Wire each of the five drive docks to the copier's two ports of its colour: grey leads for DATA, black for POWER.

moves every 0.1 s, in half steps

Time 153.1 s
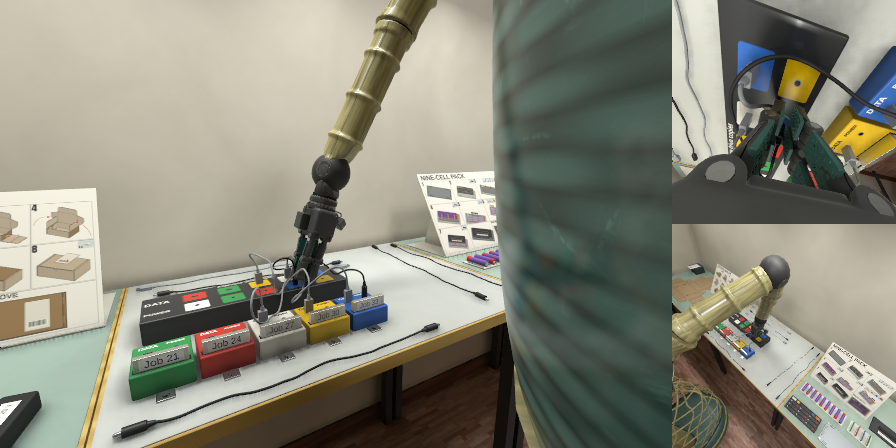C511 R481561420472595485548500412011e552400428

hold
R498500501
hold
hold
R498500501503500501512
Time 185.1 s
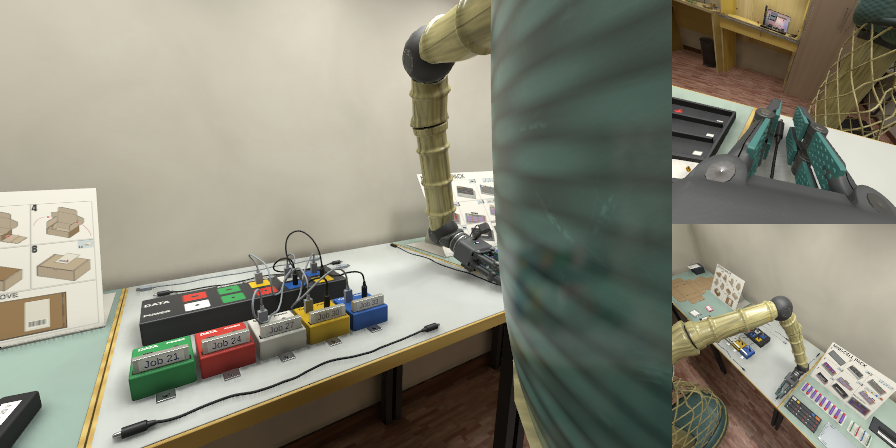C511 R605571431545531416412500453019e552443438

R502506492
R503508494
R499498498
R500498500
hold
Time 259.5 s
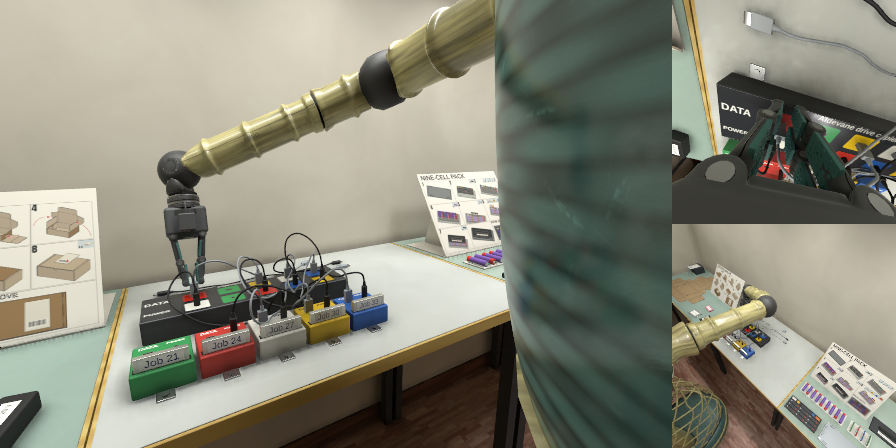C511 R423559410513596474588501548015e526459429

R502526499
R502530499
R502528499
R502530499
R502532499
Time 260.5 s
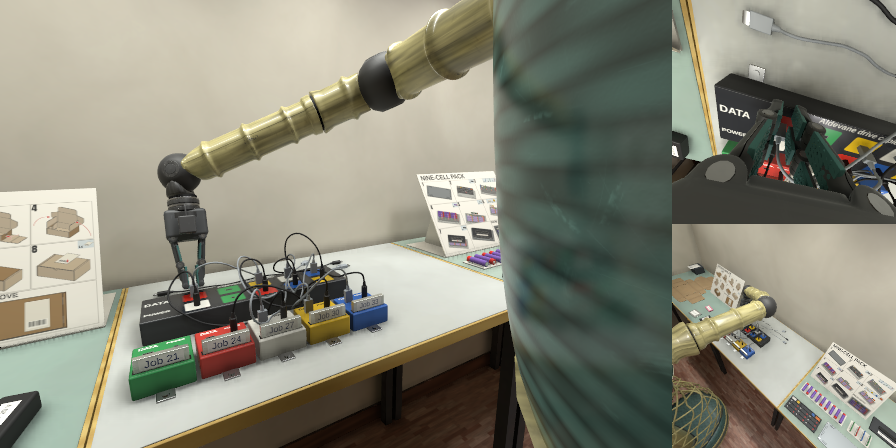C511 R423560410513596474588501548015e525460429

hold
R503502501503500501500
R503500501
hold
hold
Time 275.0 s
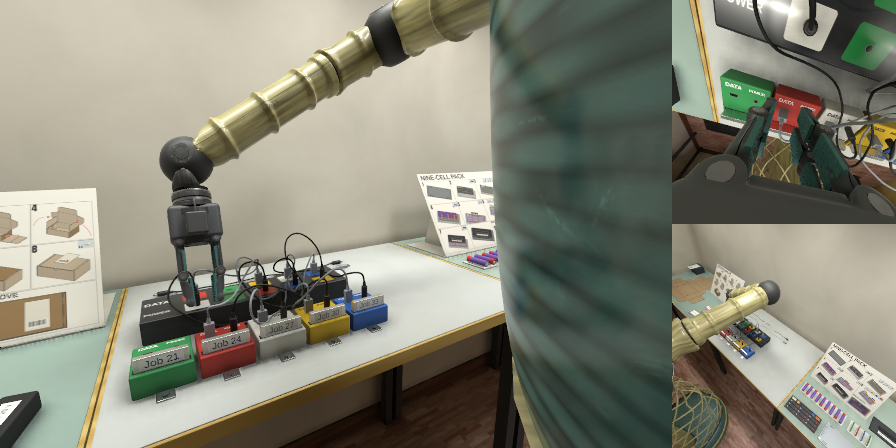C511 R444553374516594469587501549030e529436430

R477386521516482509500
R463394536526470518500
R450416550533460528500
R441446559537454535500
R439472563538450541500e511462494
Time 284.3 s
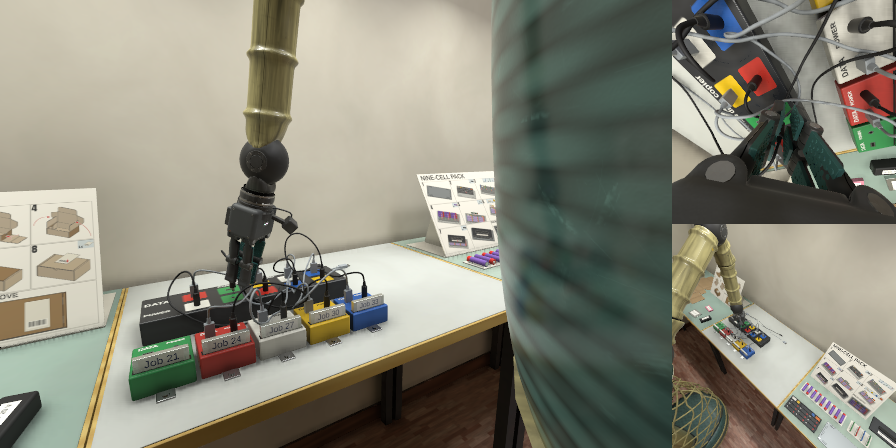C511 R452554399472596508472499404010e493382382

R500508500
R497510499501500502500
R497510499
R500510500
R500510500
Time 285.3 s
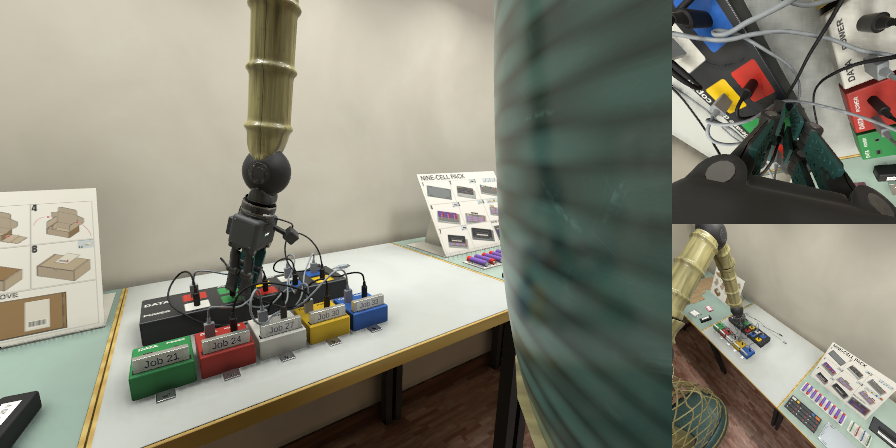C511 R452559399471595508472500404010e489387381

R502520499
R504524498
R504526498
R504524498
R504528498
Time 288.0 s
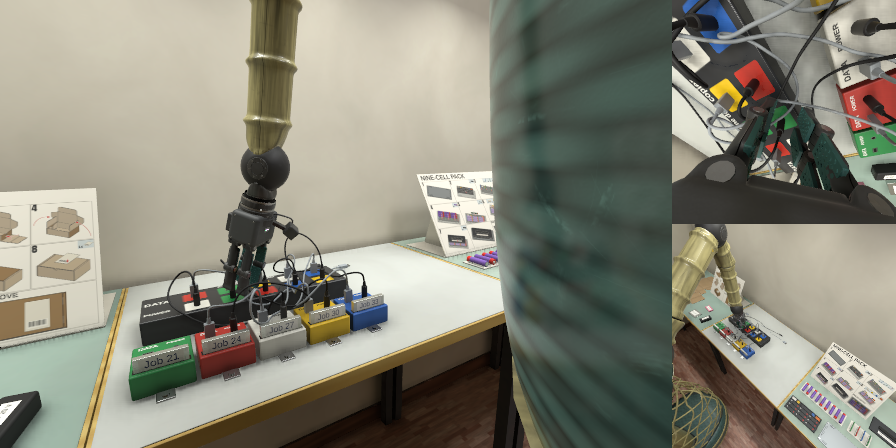C511 R452555400473596508473500404030e492383382

R517416541495486478500
R523426563493478465500e605466577
R528442581492472456500e589496577
R532462592495466448500e549524562
R535478602497462440500e502546538
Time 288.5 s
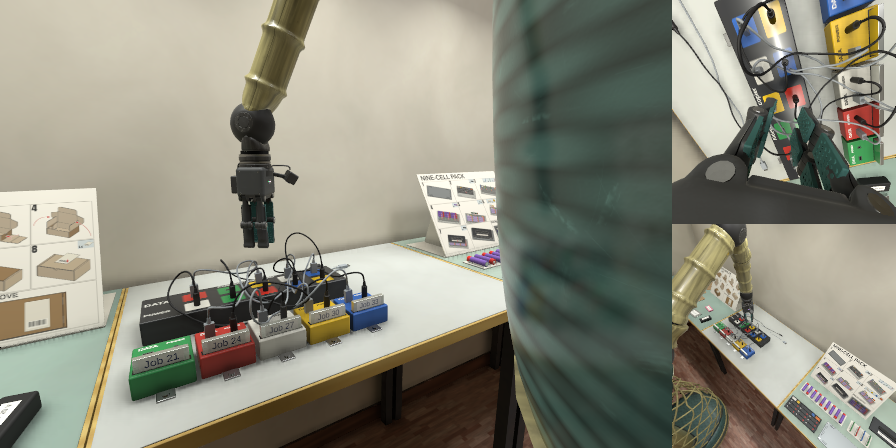C511 R459538417504600500494501400030e514377398

R535486606501460436500e457558509
R535490611507458433500e426564485
R533492612515456431500e405570467
R534496609520454432500e397574453
R535498606526454434500e397580444
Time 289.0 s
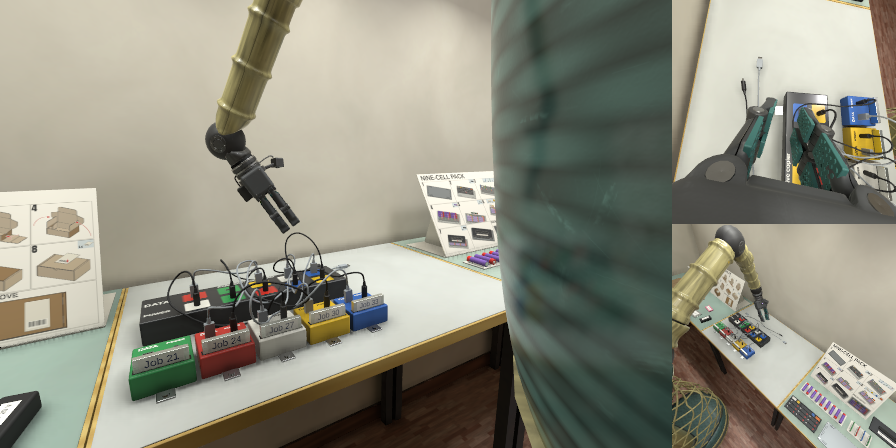C511 R468536444553583515528500404030e497394396

R534500604532454437500
R530528593533458443500
R527564579532462451500
R523596558527470465500
R514610538520480478500e463642490
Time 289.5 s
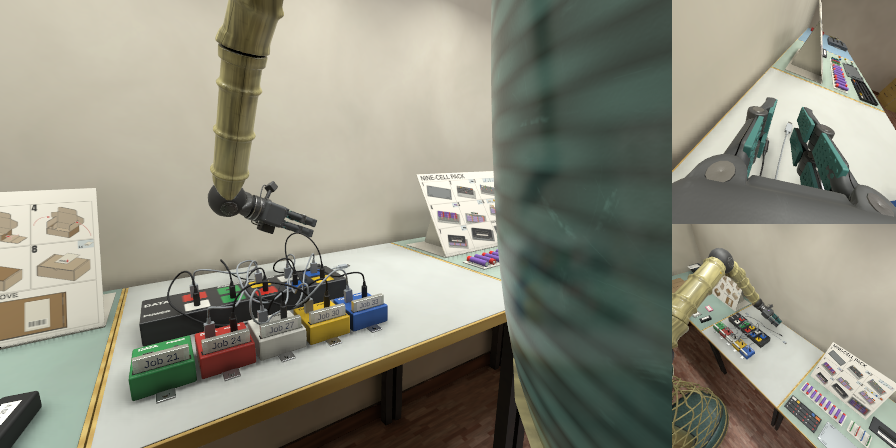C511 R478547470573538557562499421030e476424385

R508604519511488487500
R505588504
R499562498502496499500
R498538496
R499518498
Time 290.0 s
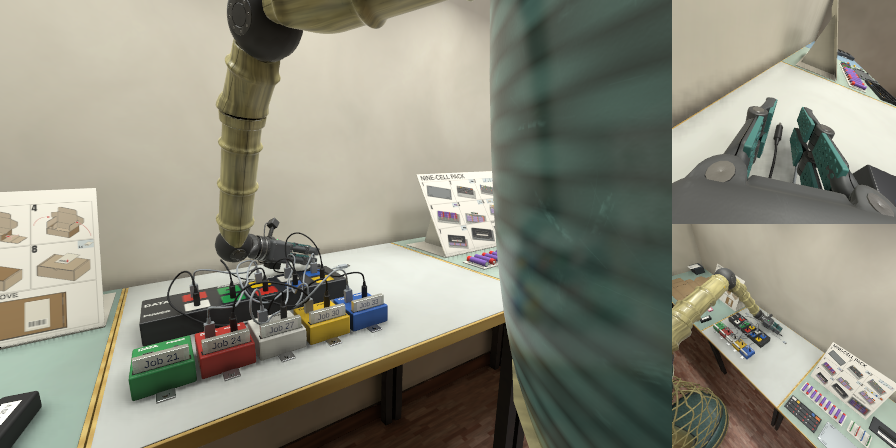C511 R479566472572531562566499425030e473446385

hold
hold
R500498500500500500491
R503500501
R504504503
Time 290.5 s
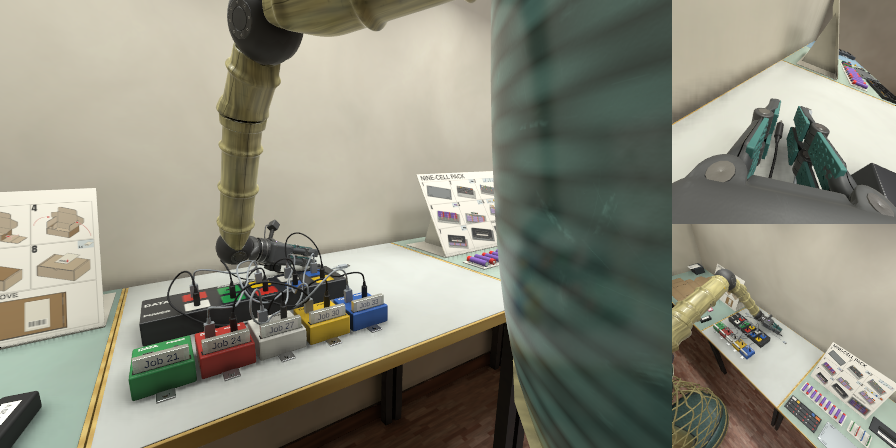C511 R479568472572531563566500425021e473447385

R504506503500502500500
R505506504
R506506503500502500500
R508508502500502500500
R505508502
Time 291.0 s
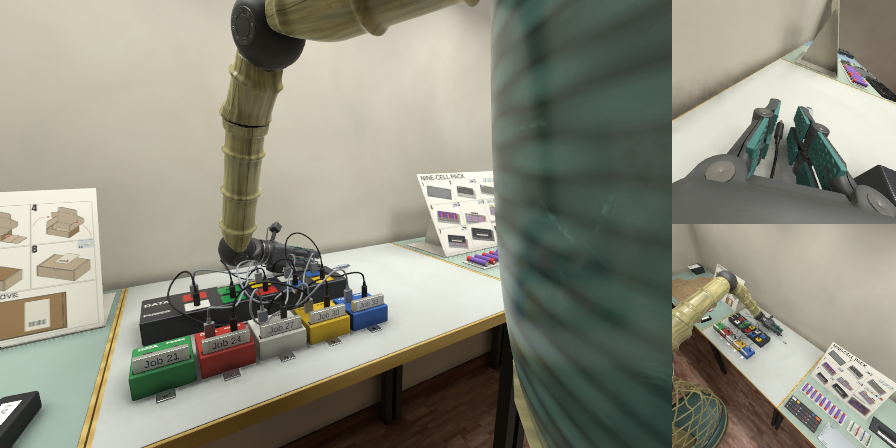C511 R480569473572531562565500424021e474449386

R505508504
R505506504
R506506503
R505506504
R499500498
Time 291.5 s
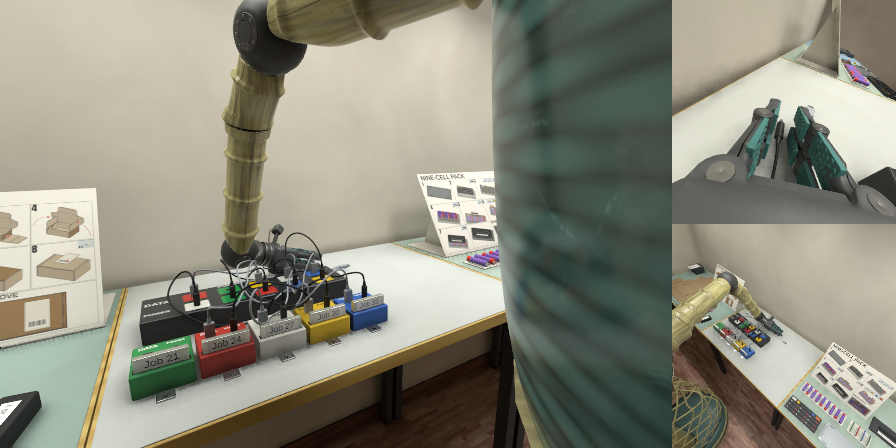C511 R481571474573531561565500424021e475451387

hold
hold
hold
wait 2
R500498500
R500498500500500500479
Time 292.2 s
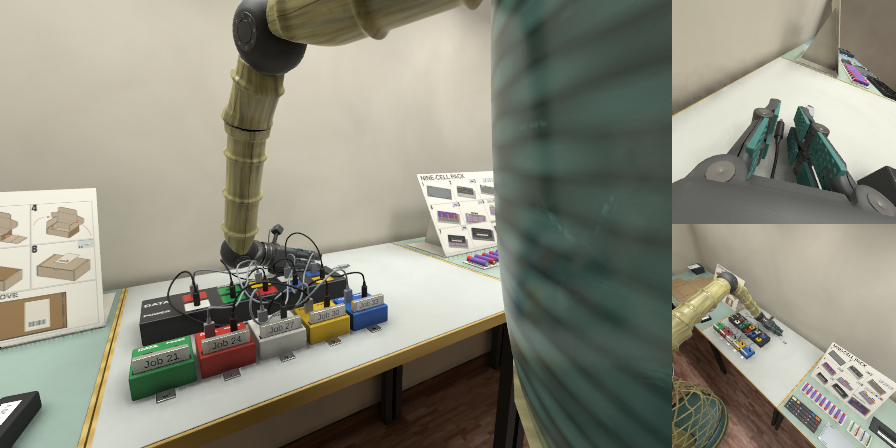C511 R481571474573531561565500424021e474451387

hold
hold
hold
R500498500
R500490500
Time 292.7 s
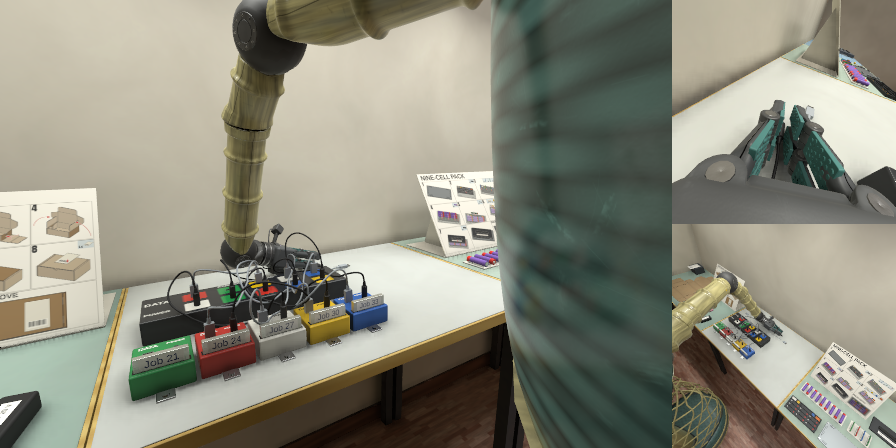C511 R481571474573531561565500424011e474450387

R500478500
R500460500
R502452499500502500500
R500466500
R501488497
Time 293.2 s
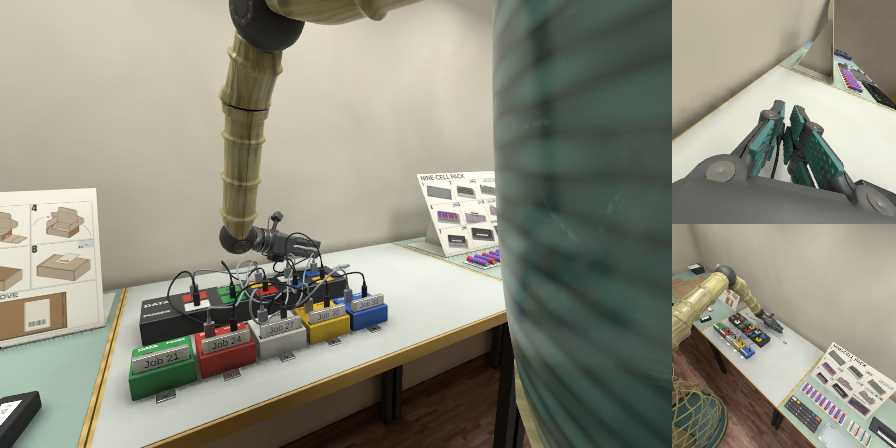C511 R481562474573531561564500423011e474442386

hold
hold
R500484500
R500464500
R498430496e502432492
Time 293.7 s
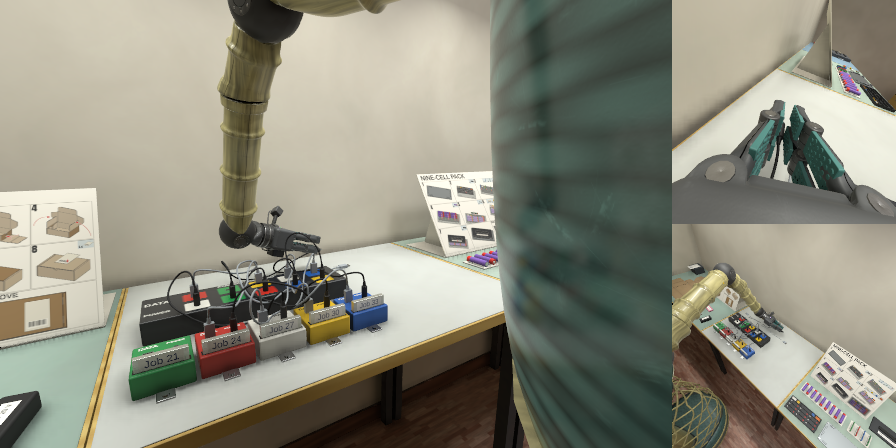C511 R481559474573531561564500423011e474439385

R496404488497500504500e507400487
R489384472491500509500e515368481
R485382451487502514500e523356476
R476394431482502521500e534352475
R472418415478502526500e545360478
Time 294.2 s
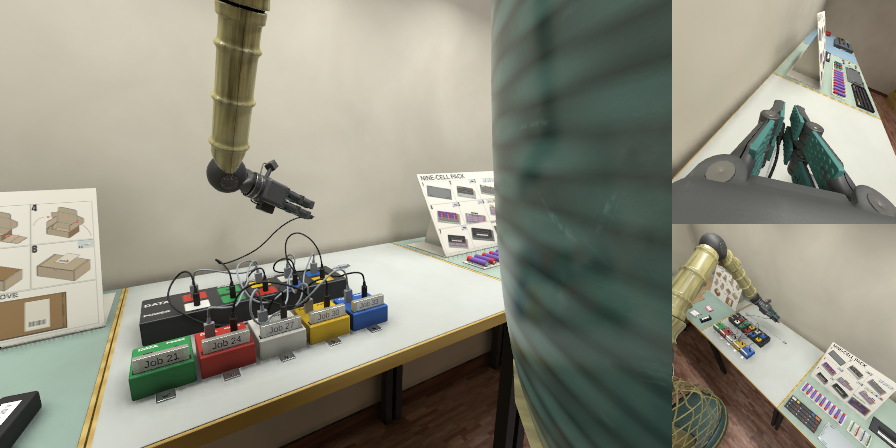C511 R477529462567547557565500424011e478405379

R466452400473502530500e554380487
R463482390469502535500e558400498
R462498384467498536500e561416508
R460502385465492537500
R460504385464484535500
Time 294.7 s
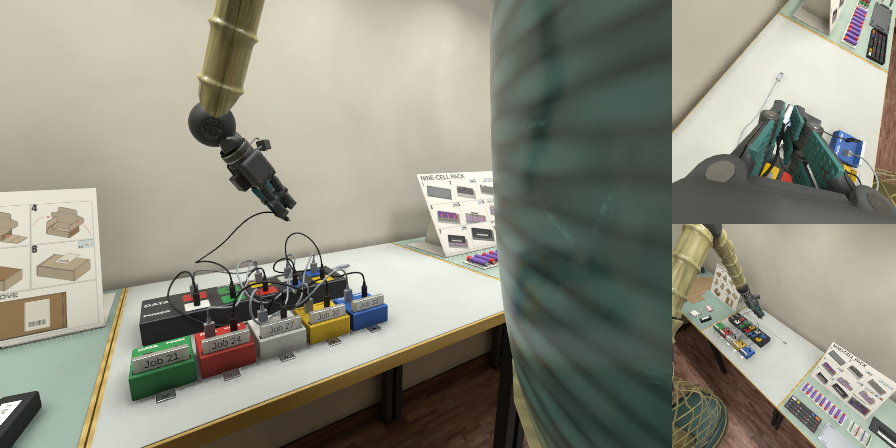C511 R468525436548576544567501426011e493378377

R459504386464478533500
R454506386461470533500e573458538
R452508387460462531500e578474556
R451510388458456527500
R448510387454452525500
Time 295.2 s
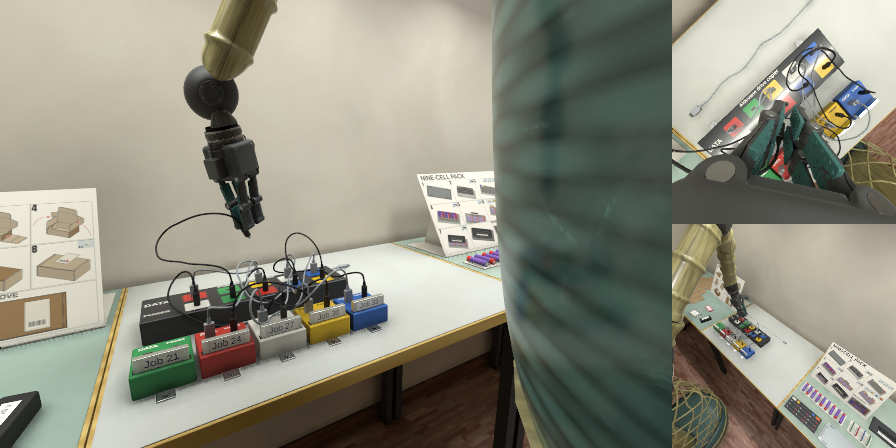C511 R456526405514596523586500450011e510369386

R445512386451448520500
R443518387451446515500
R443536395454446511500
R448556403456448508500e509642597
R455580417463454504500e484652575
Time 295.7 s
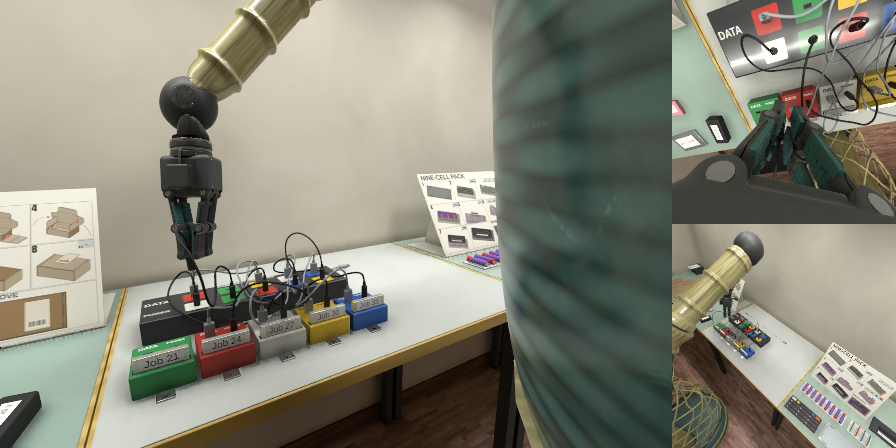C511 R441534377500599485600499496011e520391412

R463594436471464502500e468640547
R478592460482478501500e465612524
R491580480491490500500e471580509
R498556492498496501500e481548503
R500534500e489528501
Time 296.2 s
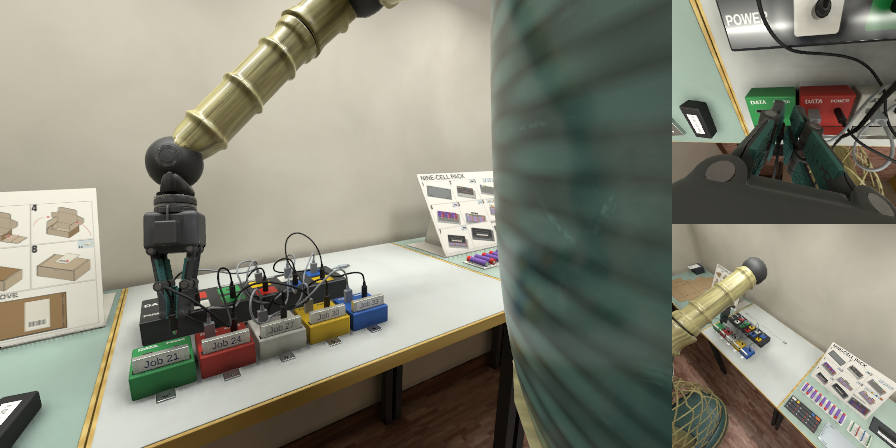C511 R436555367505596471599500515011e513417418

R500514500e496510500
R500506500e497502499
Re499498498
hold
hold
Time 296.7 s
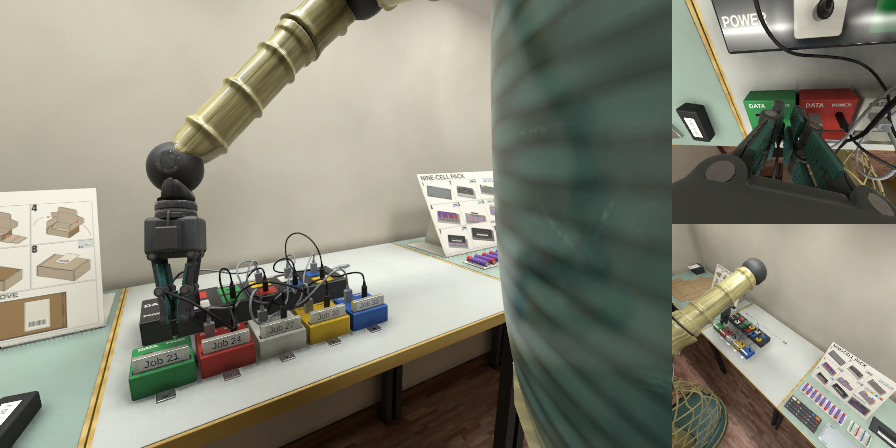C511 R436557367504596472599500515011e512418418

R499502498
R499506498
R499508498
R500508500
R502510499
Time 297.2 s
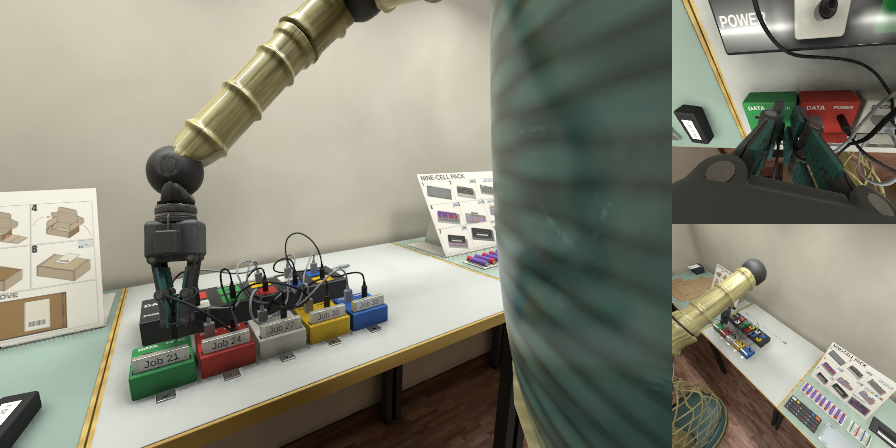C511 R436558367504596472599500515011e511419418

R501510497
R499512498
R500512500
R500512500
R500514500
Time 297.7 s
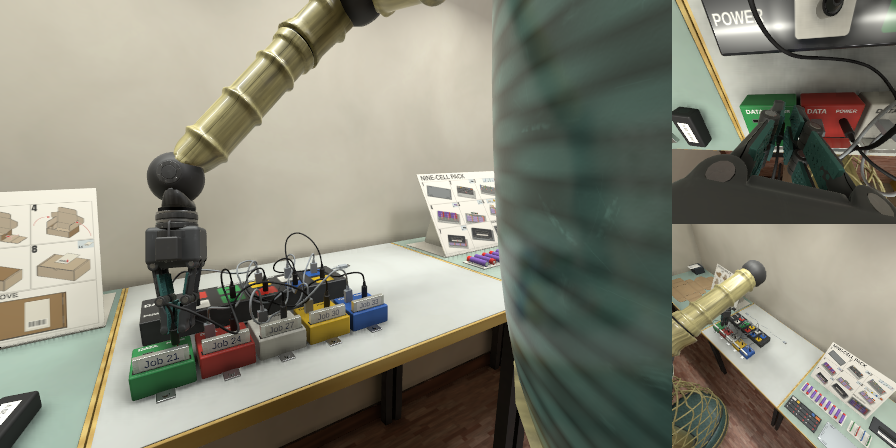C511 R436561367504596471599500515011e510421418

R500516500
R503518501
R503522501
R503526501
R502526499
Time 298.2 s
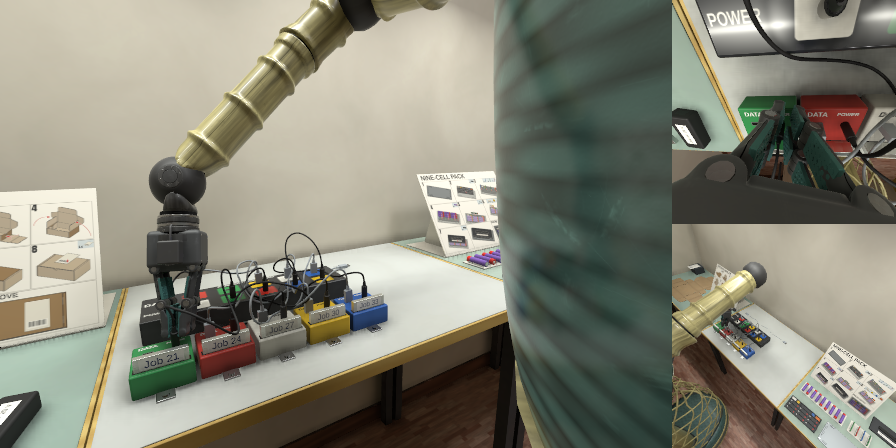C511 R436562367504595470599501516011e511423418

R502528499
R498502501500500500500
R500502500503500501500
R502500499504500500500
hold
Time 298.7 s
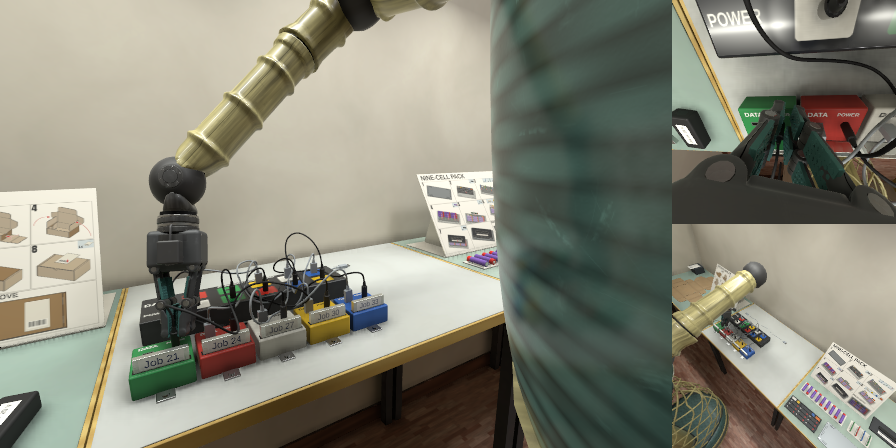C511 R436562367504595470599501515011e511423418

hold
hold
R503500501502500499500
hold
hold
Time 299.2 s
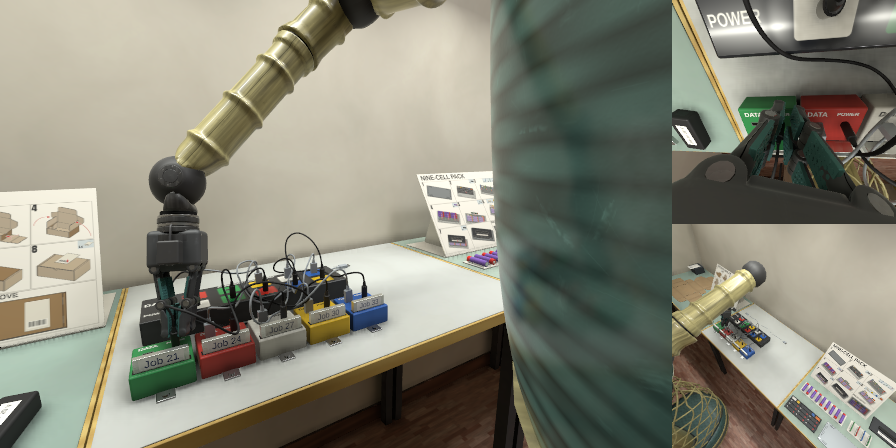C511 R436562367504596471599501515011e510422418

R500500500500500500500
hold
hold
hold
R500500500500500500512
hold
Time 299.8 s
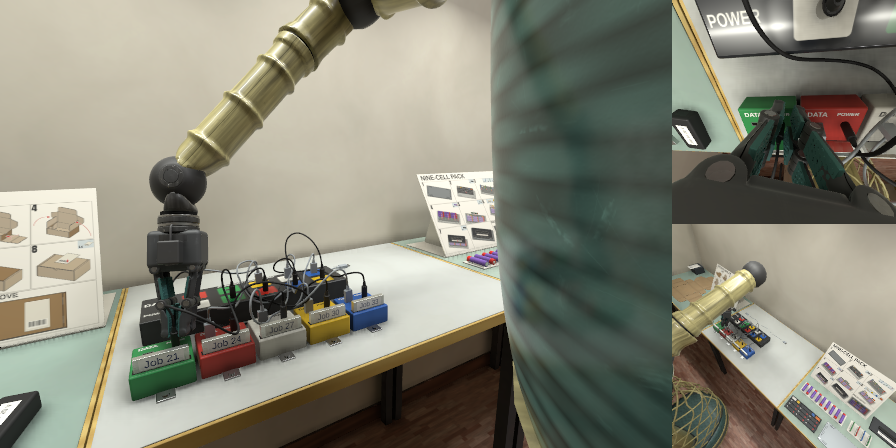C511 R436562367504596471599501515011e511422418

hold
hold
R499494498502498499507
R502480499
R499456503506494499500
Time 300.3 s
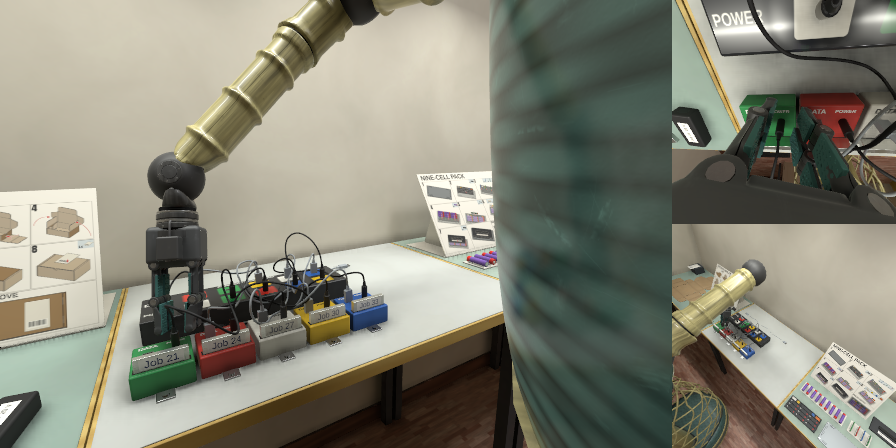C511 R436560368504596472599500516030e510421417

R491426509514482501500
R484408516525468505500
R471410527537452510500e480396442
R465428537542442518500e479402436
R462454543539438526500e486420444
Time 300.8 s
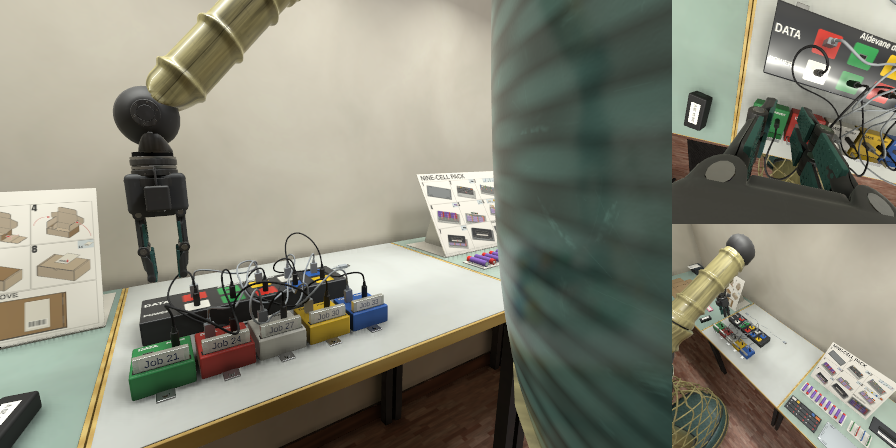C511 R429539375498600501585501553030e507397406

R464476547532438535500e497438461
R468488549525440541500e514456483
R470492550515442544500e522466495
R475494550507446542500e544496531
R475494550500450541500e579540582
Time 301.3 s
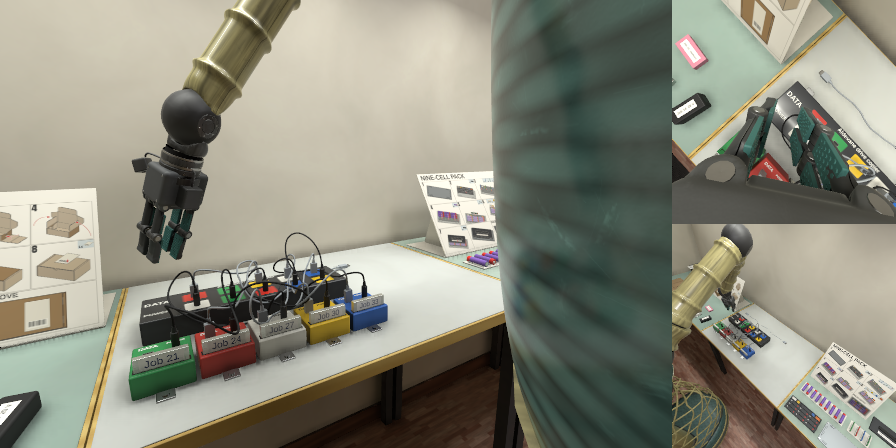C511 R421535387459591507544513589030e512387403

R474498557493450542500e604578612
R471500568488446545500e609594609
R469500574489446547500
R469498576492448548500
R469500576495452550500
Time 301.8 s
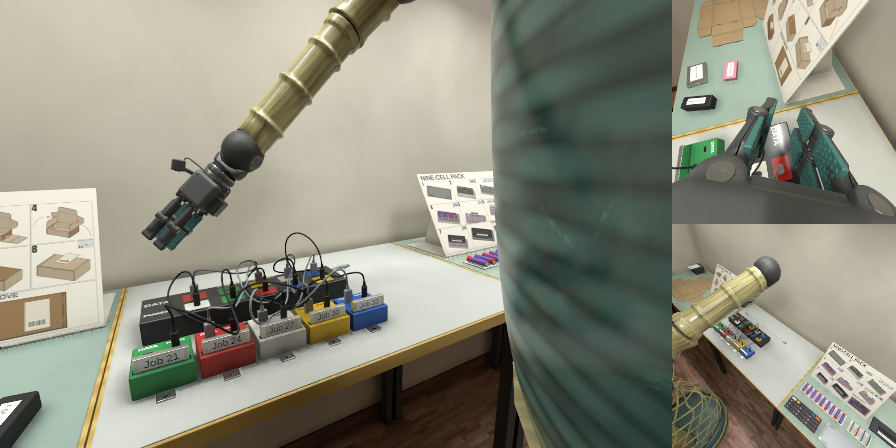C511 R412534405431567473489527596030e534408426

R469506576499454553500
R477534574504460553500e538646545
R481564565506466553500e504646525
R486590549507474546500e481640508
R490606533508482536500
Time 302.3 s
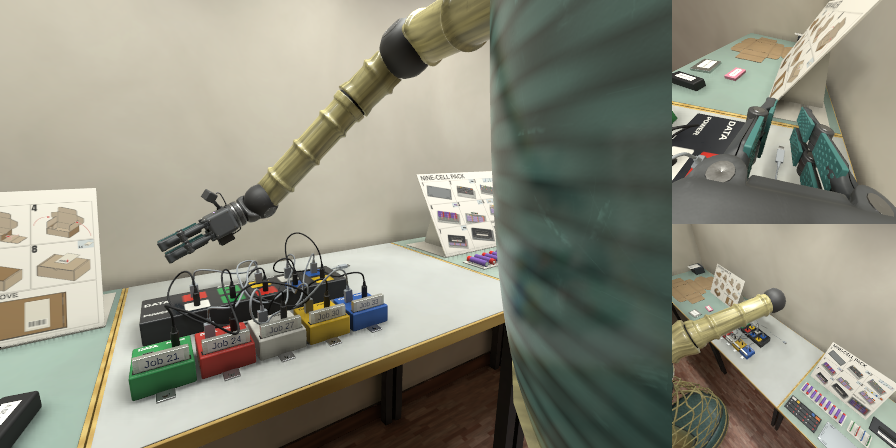C511 R407549422421537451450508586030e538441434

R495604516507490526500
R501590506506498515500
R502564504
R502538499
R499518498501502502500
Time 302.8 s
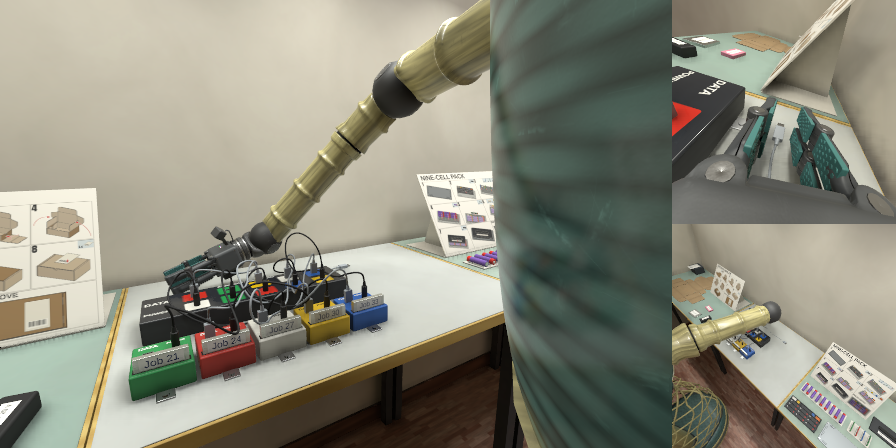C511 R407567423419531450447500585030e534463432

hold
hold
hold
R500500500500500500495
R499500498500502500500
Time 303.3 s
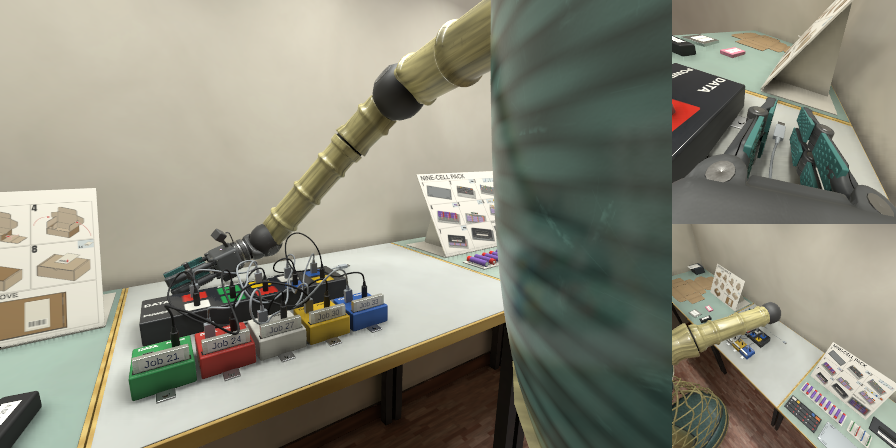C511 R407567423419530450448500585026e534464432

R496504497
R496506497500502500500
R496506497500504500500
R496506497
R495506496502504499500
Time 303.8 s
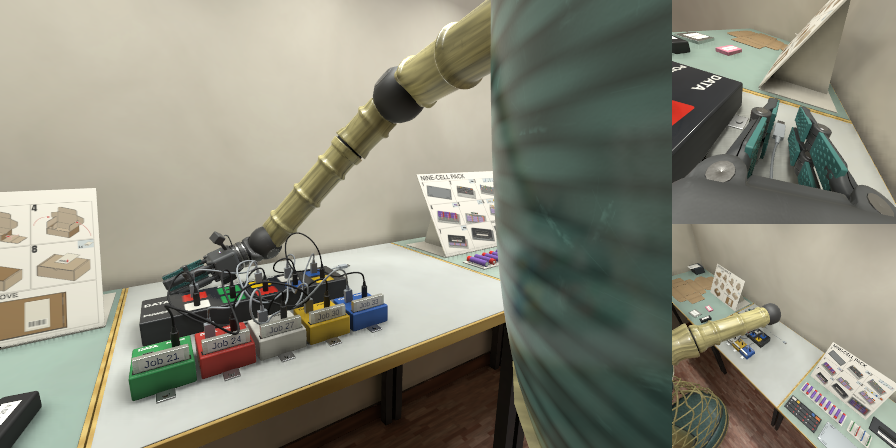C511 R406569423417530452450500587025e534465432

R495508496
R495508496
R495508496
R493508495
R494508497
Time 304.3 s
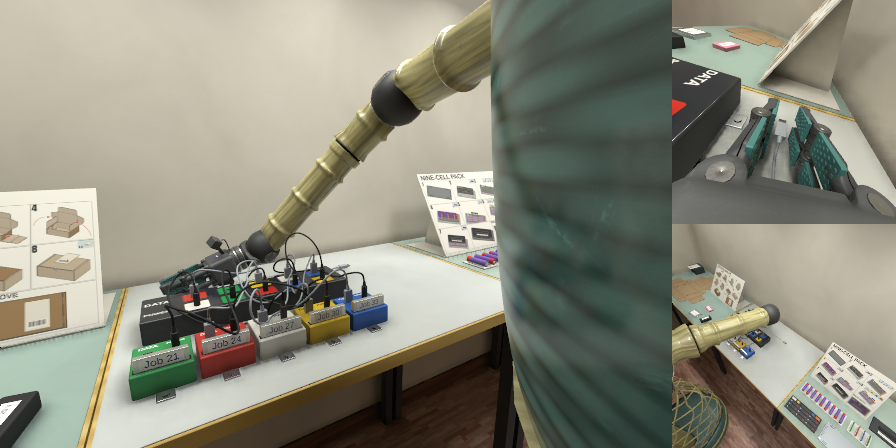C511 R404571422417531453451500587025e533467431

R494506497
R500500500
hold
R500500500500500500500
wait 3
R500500500
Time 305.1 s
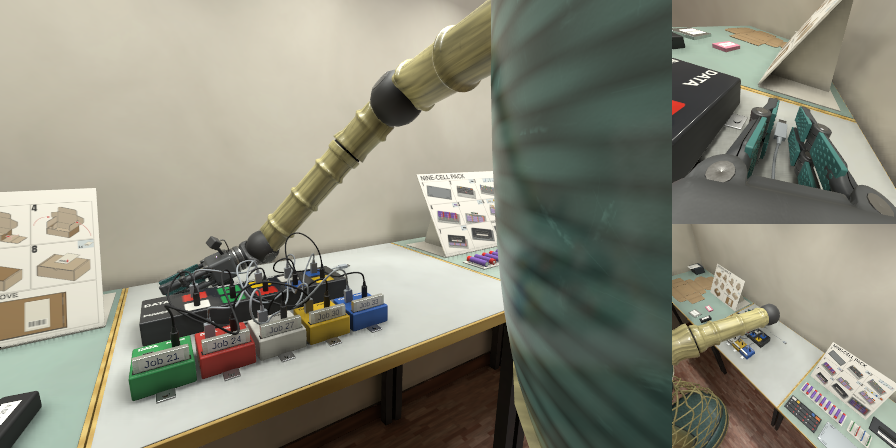C511 R404571422417531453451500587025e533467431

R500500500500500500490
R500498500500500500490
R500498500500500500480
hold
hold
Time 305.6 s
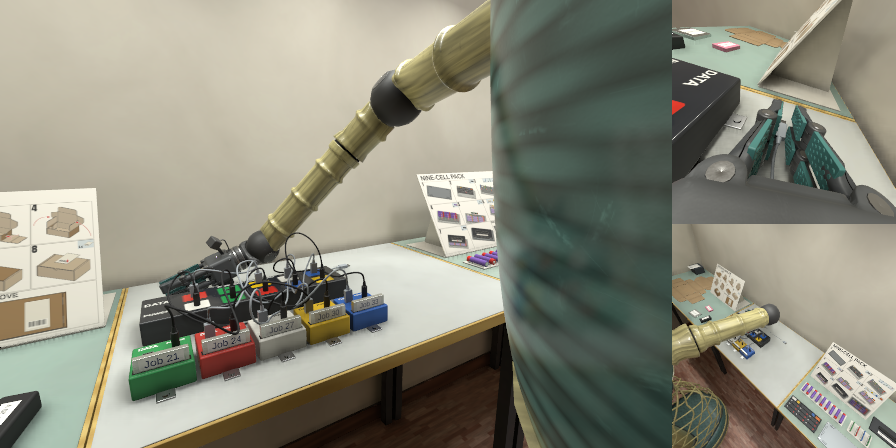C511 R404571422417531453451500587015e533467431

hold
hold
R499490498
R499478498
R500460500
R502452499
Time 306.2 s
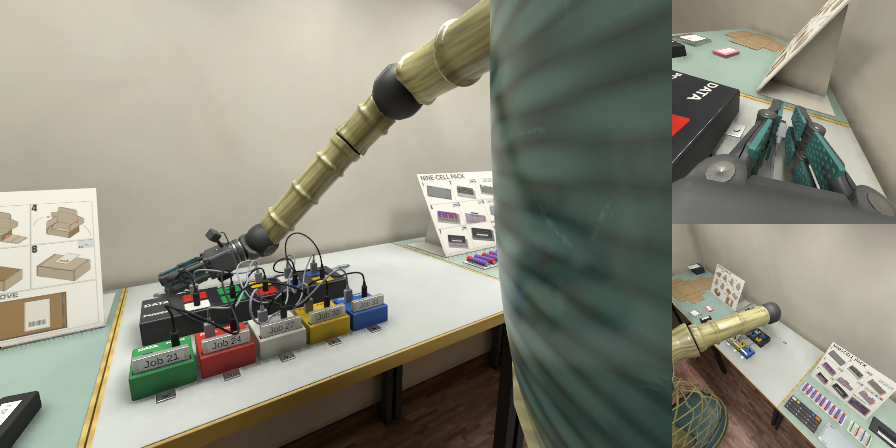C511 R404565422417531453451500587015e534463432

R499466498
hold
R500500500
hold
hold
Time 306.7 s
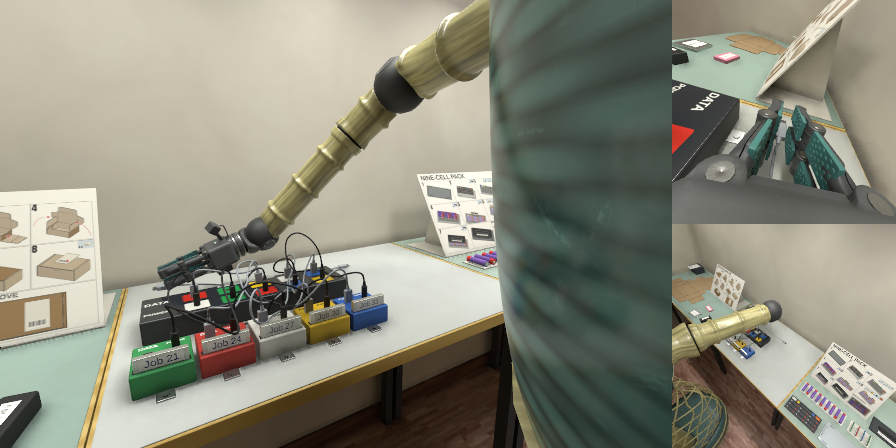C511 R404562422417531453451500587015e535460433

hold
R499484498
R499464498
R502428499501502497500e525442512
R505398497502504495500
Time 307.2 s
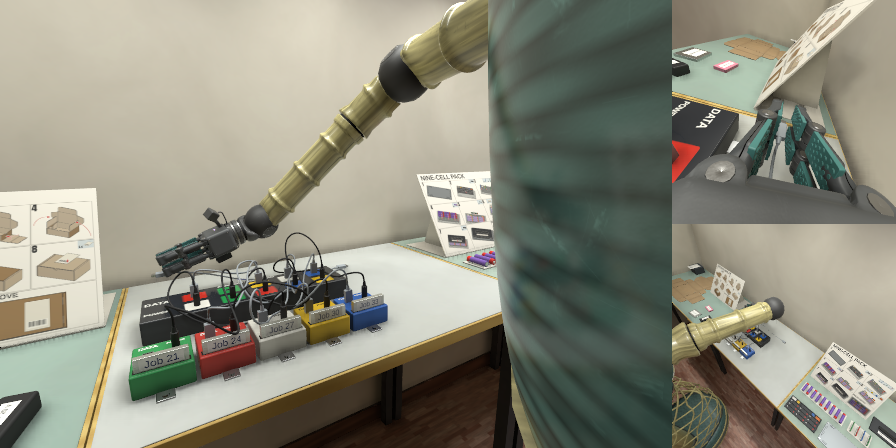C511 R404552422417532455452500588015e538454434

R509376495507512487500
R515374490509522479500
R519398485512532468500
R525426484513540461500
R528458485511546453500
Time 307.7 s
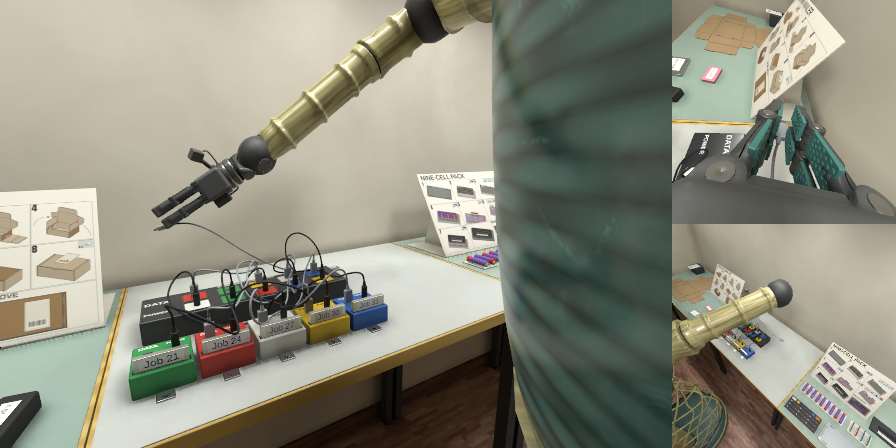C511 R409526419418552478474500597015e551423435

R532488487507550451500
R530502488503552446500e456426469
R534506491498556442500
R535504493494558439500e404400436
R536508492489558442500e420444448
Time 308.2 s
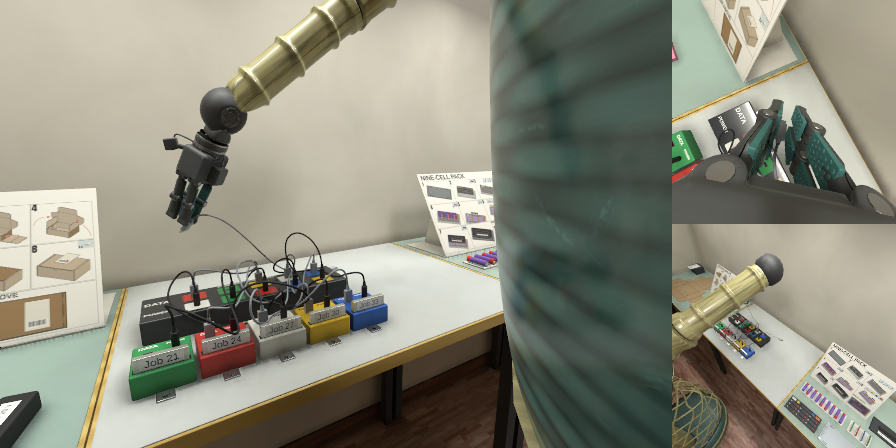C511 R419525417456589513529501596015e540403427

R539508497481558444500e436480466
R542514502473558446500e453510485
R544518501466560450500e468532499
R547528499461560453500
R547548499460556460500
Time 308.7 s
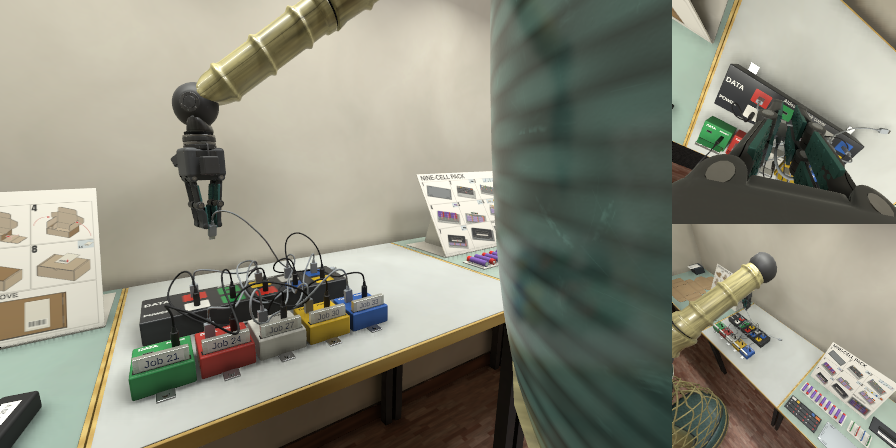C511 R431529417501600499571500570015e530406423

R542582502463548470500
R531604503471536479500
R516598500483520489500e487580514
R505574497e488556507
R501544497500502500500e490536503
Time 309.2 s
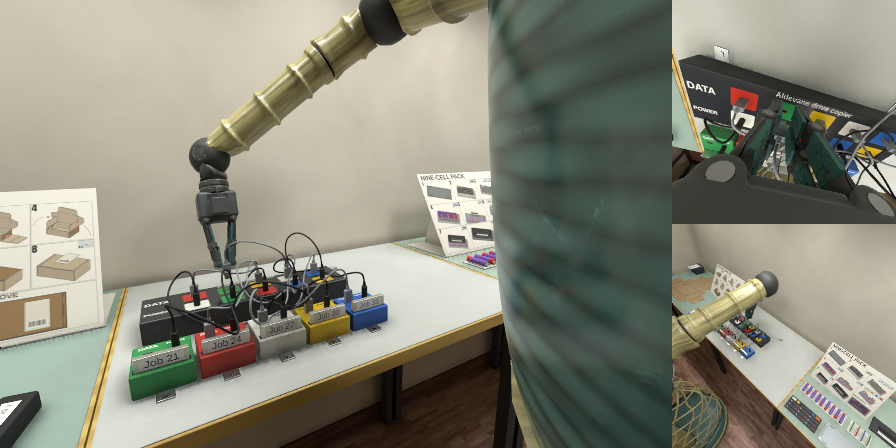C511 R438553417514596475588500548015e526426428

R501522497
R500510500
hold
hold
hold
R500500500
